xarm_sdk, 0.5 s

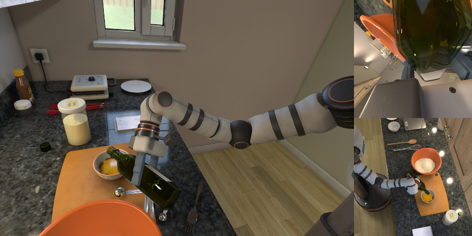R 551 -209 122, 24 71 -66, -53 -48 -70, 60. Camera 552 118 532, -22 -82 -54, -98 19 11
arm.set_servo_cartesian([551.2, -208.8, 122.0, -133.3, 15.0, -32.4])
arm.set_gripper_position(533)

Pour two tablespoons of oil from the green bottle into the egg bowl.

arm.set_servo_cartesian([550.3, -209.3, 125.3, -133.1, 15.5, -32.3])
arm.set_gripper_position(446)
